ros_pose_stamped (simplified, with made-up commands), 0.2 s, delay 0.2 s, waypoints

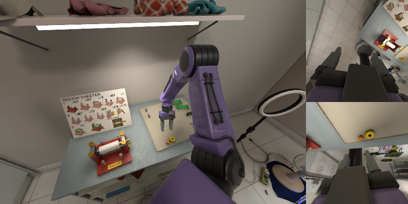R 336 -383 136, -37 32 -87, -45 -88 -14, 50. L 550 302 475, 0 0 -100, 0 -100 0, 94. Base. Head -42 42. Camera 112 -55 718, 55 -50 -67, -67 -74 0
right_pose: {position: {x: 0.3357, y: -0.3825, z: 0.1359}, orientation: {x: -0.944, y: 0.208, z: 0.223, w: 0.123}}
right_gripper: {position: 0.0496}
left_pose: {position: {x: 0.5500, y: 0.3015, z: 0.4746}, orientation: {x: 1.000, y: 0.000, z: 0.000, w: 0.000}}
left_gripper: {position: 0.0940}
base: {forward: 0.0000, left: 0.0000, turn_left: 0.000}
head: {pan: -0.740, tilt: 0.732}

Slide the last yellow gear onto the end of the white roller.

right_pose: {position: {x: 0.2940, y: -0.4130, z: 0.0989}, orientation: {x: -0.830, y: 0.373, z: 0.377, w: 0.172}}
right_gripper: {position: 0.0636}
left_pose: {position: {x: 0.5497, y: 0.3000, z: 0.4749}, orientation: {x: 1.000, y: 0.000, z: 0.000, w: 0.000}}
base: {forward: 0.0000, left: 0.0000, turn_left: 0.001}
head: {pan: -0.739, tilt: 0.732}
